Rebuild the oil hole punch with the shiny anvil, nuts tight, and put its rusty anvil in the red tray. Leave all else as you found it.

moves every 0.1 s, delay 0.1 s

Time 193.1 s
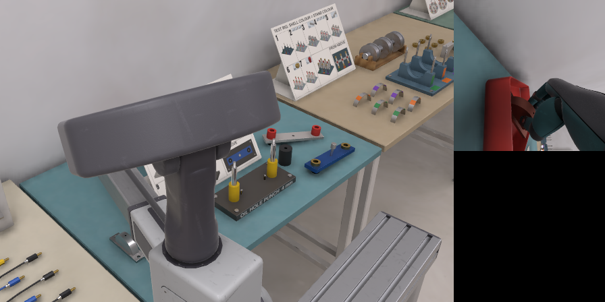C534 R427743626563571532483473595013t517533621i522561623m504561624r488555619l472557608e415710561

R500507499
R499505499
R499502500
hold
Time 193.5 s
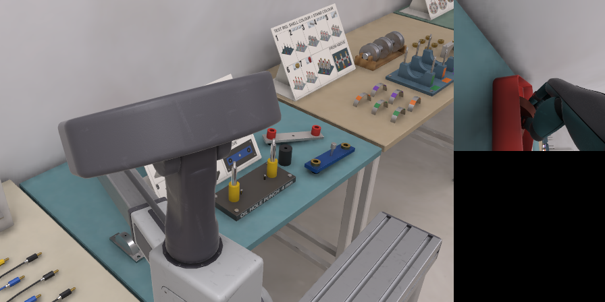C534 R427745626562572532483473595013t515533621i521561623m504561624r488555619l472557608e415714562

hold
R500501500t502539476i498475490m501482491r500496499
Rt499515495i499491498m500494498r500499500
Rt500499500i499500500m500501500r500501500
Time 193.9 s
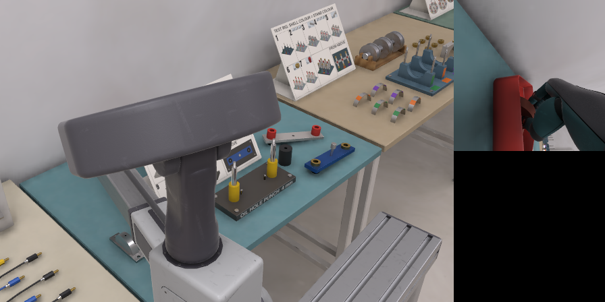C534 R427746626562572532483473595014t515533621i523561623m504562624r488554619l472557608e416714562

Ri499501500l500501500
Rt501500499i500501500m500500499r500503500l500502500
Ri500501500m500500499r500502500l500502500
Rt500498499i499503499m500502499r500503500l500504500
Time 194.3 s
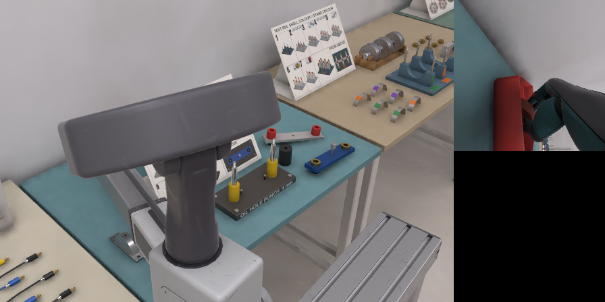C534 R427746626563571532483473595019t515530621i522564623m504565624r488557619l472559608e415714562

Rt500494500i499507500m500505499r500509500l501506500
Rt500492501i499512499m500507498r500511500l499512500
Rt500492501i499515499m500509498r500514500l499513500
Rt500492501i500512500m500510498r500513500l500512499
